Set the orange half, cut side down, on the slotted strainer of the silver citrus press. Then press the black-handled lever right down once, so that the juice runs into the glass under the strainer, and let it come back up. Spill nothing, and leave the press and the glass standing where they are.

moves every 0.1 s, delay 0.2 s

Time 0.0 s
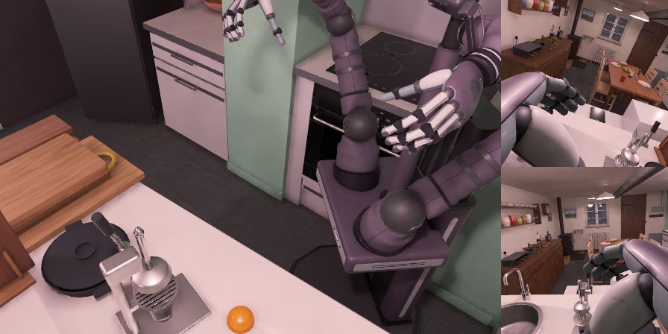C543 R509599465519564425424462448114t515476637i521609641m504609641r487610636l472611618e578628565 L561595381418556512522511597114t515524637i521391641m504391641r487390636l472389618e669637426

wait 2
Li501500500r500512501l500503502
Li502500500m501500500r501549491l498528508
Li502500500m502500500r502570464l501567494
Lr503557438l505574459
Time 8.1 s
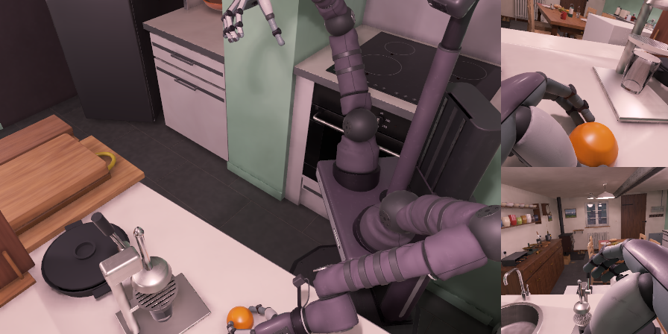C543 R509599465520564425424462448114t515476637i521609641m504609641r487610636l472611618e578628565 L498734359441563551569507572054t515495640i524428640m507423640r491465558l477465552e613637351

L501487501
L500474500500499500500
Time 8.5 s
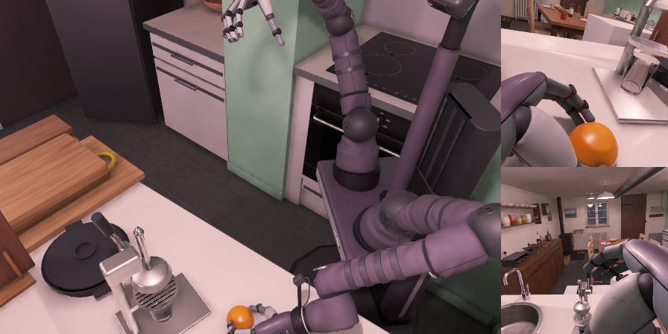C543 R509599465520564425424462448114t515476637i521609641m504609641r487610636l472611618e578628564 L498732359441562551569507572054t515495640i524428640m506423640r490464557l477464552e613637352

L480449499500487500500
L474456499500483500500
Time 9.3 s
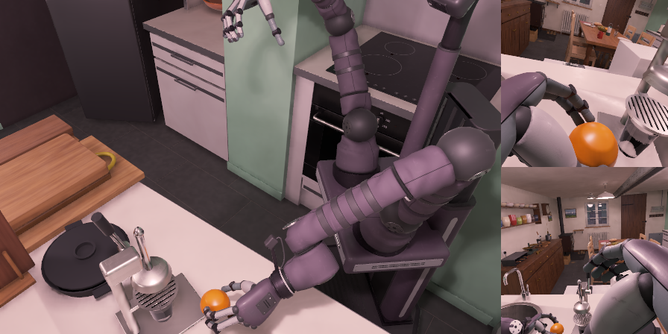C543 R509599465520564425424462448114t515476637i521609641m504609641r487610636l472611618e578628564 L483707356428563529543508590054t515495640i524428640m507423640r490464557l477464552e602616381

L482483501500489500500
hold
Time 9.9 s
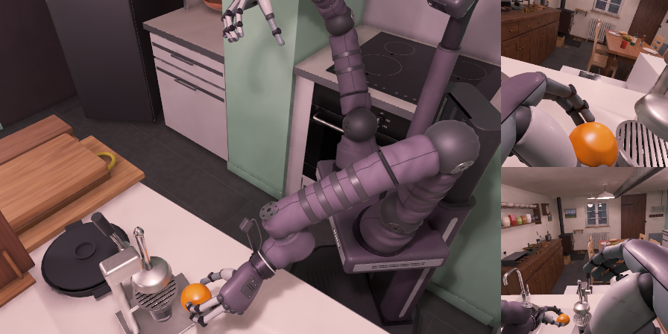C543 R509599465519564425424462448114t515476637i521609641m504609641r487610636l472611618e578628565 L474700356424563517527507596054t515495640i524428640m507423640r490464557l477464552e596615384

hold
hold
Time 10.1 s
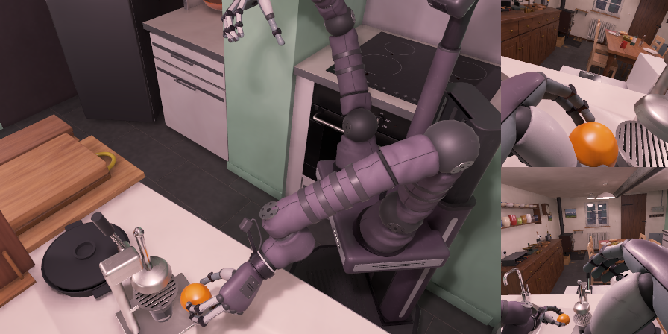C543 R509599465520564425424462448114t515476637i521609641m504609641r487610636l472611618e578628565 L474700356424563517527507596054t515495640i524428640m507423640r490464557l477464552e596615384

hold
L502499499
L502499499
hold
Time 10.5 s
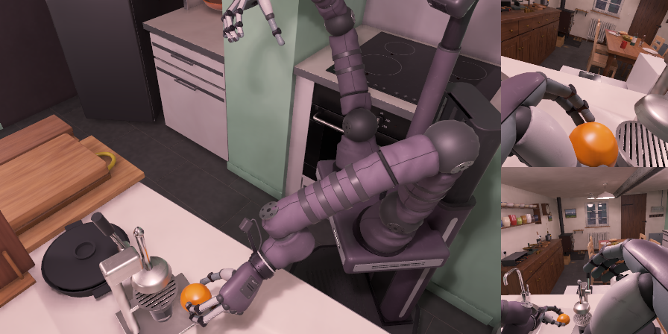C543 R509599465520564425424462448114t515476637i521609641m504609641r487610636l472611618e578628565 L474700356424563517527507596054t515495640i524428640m507423640r490464557l477464552e596615384

hold
hold
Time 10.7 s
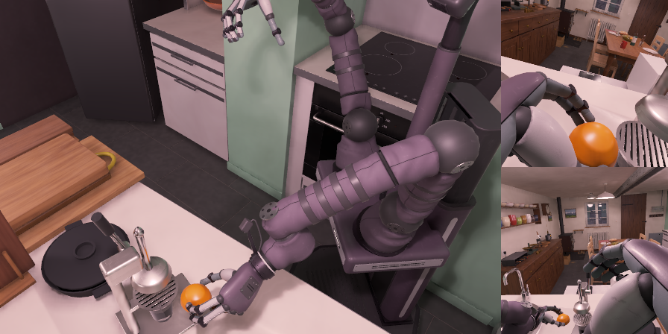C543 R509599465520564425424462448114t515476637i521609641m504609641r487610636l472611618e578628564 L474700356424563517527507596054t515495640i524428640m507423640r490464557l477464552e596615384

hold
L491499504501499500500
L480500507
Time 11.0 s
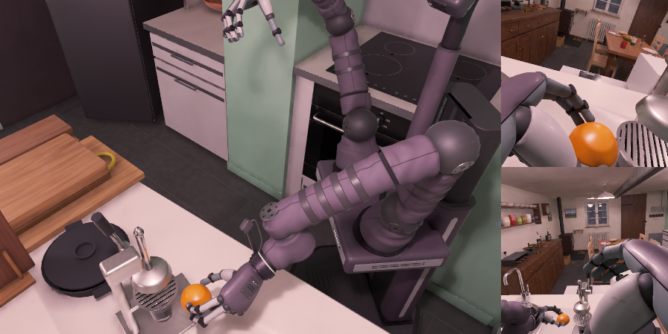C543 R509599465520564425424462448114t515476637i521609641m504609641r487610636l472611618e578628565 L474700356424563517527507596054t515495640i524428640m507423640r490464557l477464552e596615384

L468501511
L462503513
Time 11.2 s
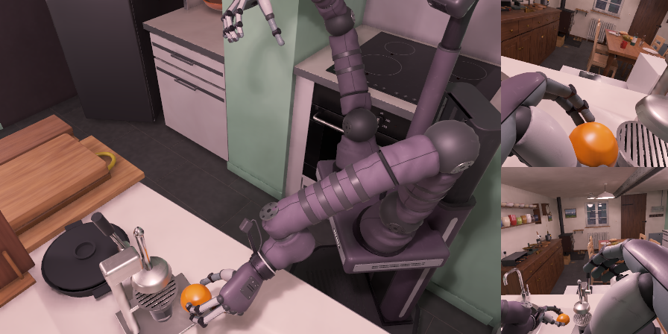C543 R509599465520564425424462448114t515476637i521609641m504609641r487610636l472611618e578628564 L474700356424563517527507596054t515495640i524428640m507423640r490464557l477464552e595615385

L461503513
L464503512500500501500
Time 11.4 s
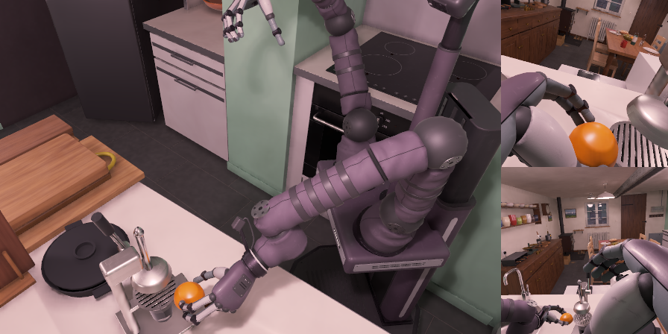C543 R509599465519564425424462448114t515476637i521609641m504609641r487610636l472611618e578628564 L469700357424563517527506596054t515495640i524428640m507423640r490464557l477464552e589615388

L470502509
L474503507
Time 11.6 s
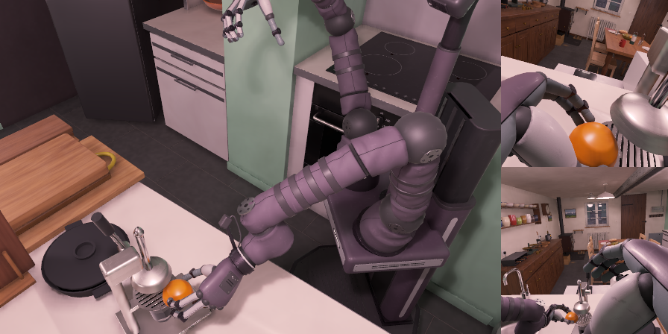C543 R509599465519564425423462448114t515476637i521609641m504609641r487610636l472611618e578628564 L462701360424563517527506596054t515495640i524428640m507423640r490464557l477464552e582615392

L480504506
L486504505
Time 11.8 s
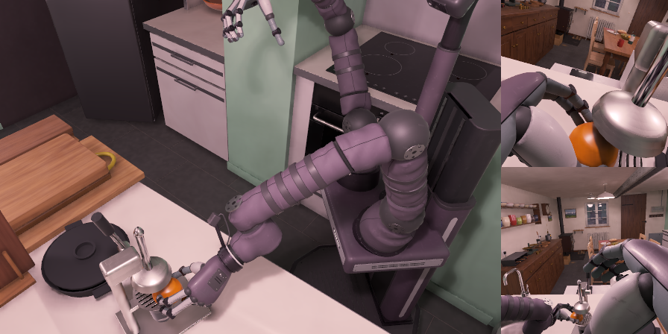C543 R509599465519564425424462448114t515476637i521609641m504609641r487610636l472611618e578628565 L456701361424563517527507596054t515495640i524428640m507423640r490464557l477464552e576616395

L493503503
hold
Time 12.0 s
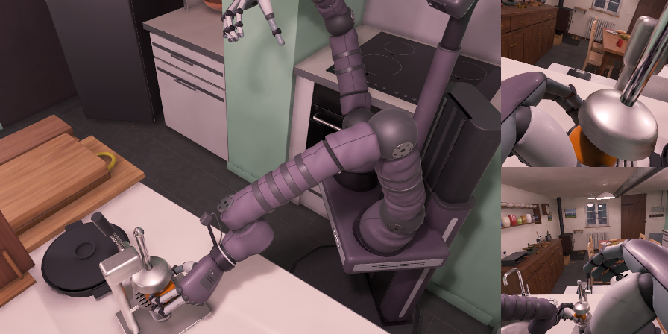C543 R509599465519564425424462448114t515476637i521609641m504609641r487610636l472611618e578628565 L452702362424563517527507596054t515495640i524428640m507423640r490464557l477464552e572618397

hold
hold
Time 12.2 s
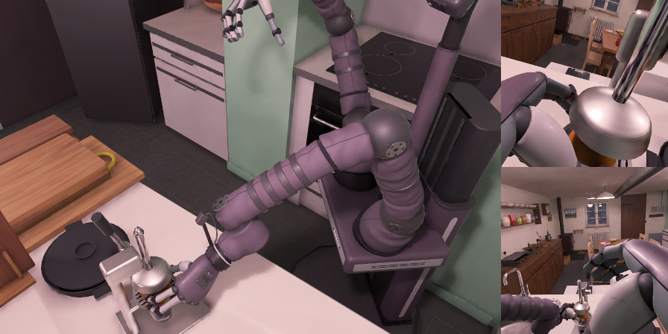C543 R509599465519564425423462448114t515476637i521609641m504609641r487610636l472611618e578628565 L450703363424563517527507596054t515495640i524428640m507423640r490464557l477464552e570618398

Lt501491500i499507499m500505500
Lt500497500i500502500m500502500
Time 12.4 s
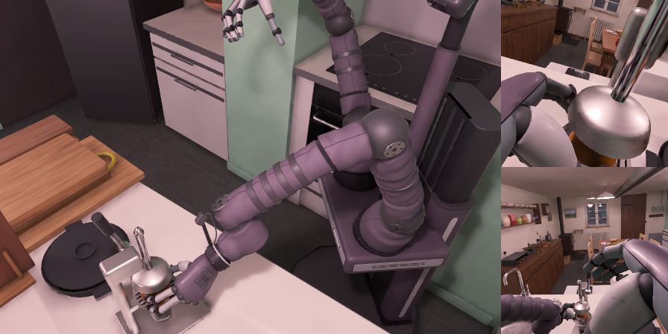C543 R509599465520564425424462448114t515476637i521609641m504609641r487610636l472611618e578628565 L450703363424563517527507596055t515495640i524428641m507423640r490464557l477464552e569618398

Lt500501500i500499500m500499500
Lt500503500i500497500m500497500
Lt500505500i500495500m500495500
Lt500508499i500486499m500490499r500502505l501502504
Lt500505500i500489500m500494500r500502506l501504507
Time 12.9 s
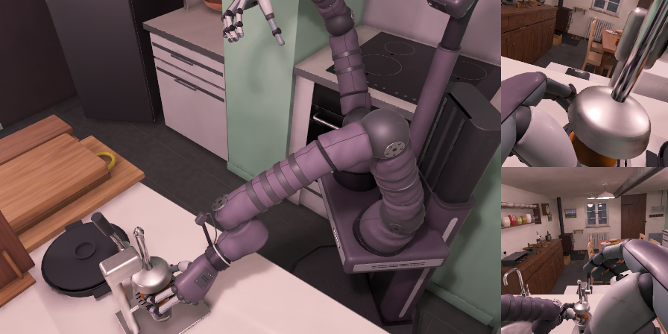C543 R509599465520564425424462448114t515476637i521609641m504609641r487610636l472611618e578628565 L450703363424563517527507596058t515497640i524426641m507421640r490464557l477464552e569618398

Lt500501500r501502506l501503507
Lt500505500i500493500m500495500r501501507l500501505
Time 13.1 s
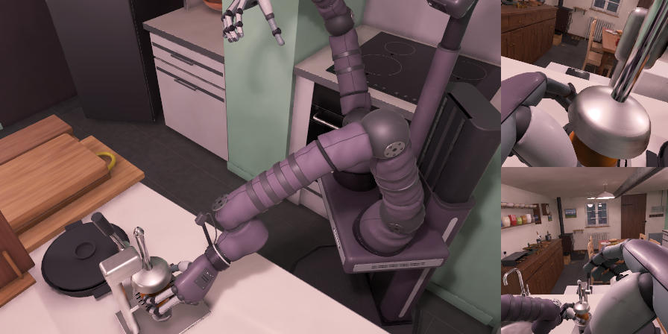C543 R509599465520564425424462448114t515476637i521609641m504609641r487610636l472611618e578628565 L450703363424563517527507596068t515501640i524420641m507416640r490464558l477465553e569618398

L502499499m500494500r500502506l500500503
L505498499r500501505l500500502
